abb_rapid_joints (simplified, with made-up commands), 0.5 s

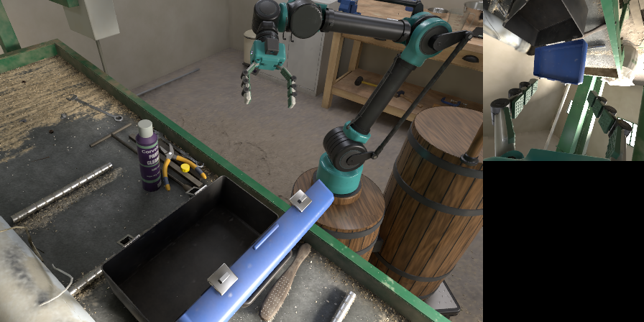R joints -4 -23 80 59 84 82, 540 199 1291, 5 86 -51, -98 -5 -18, 99. Camera 663 926 1707, -5 -77 -64, -100 8 -1
MoveAbsJ [-3.6,-22.6,79.7,59.2,83.9,81.5], v10, fine, tool0;
g_MoveTo 99.2;

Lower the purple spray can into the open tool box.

MoveAbsJ [-3.9,-22.2,84.4,52.4,65.8,96.0], v200, fine, tool0;
g_MoveTo 96.2;
